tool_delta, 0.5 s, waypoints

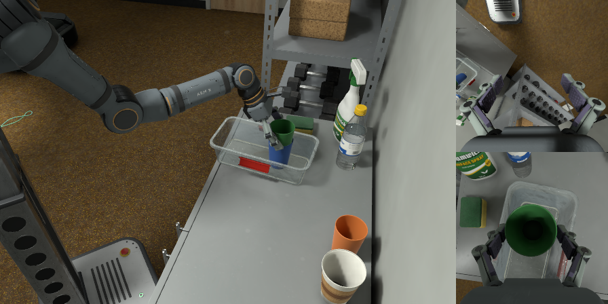R 149 683 850, 54 84 -6, -20 5 -98, 91. L -358 338 1267, 0 100 0, -47 0 88, 106. Camera 1678, -1 66 75, 100 1 0

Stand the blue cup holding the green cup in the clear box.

R560493406500500500515 L500500500500500500500
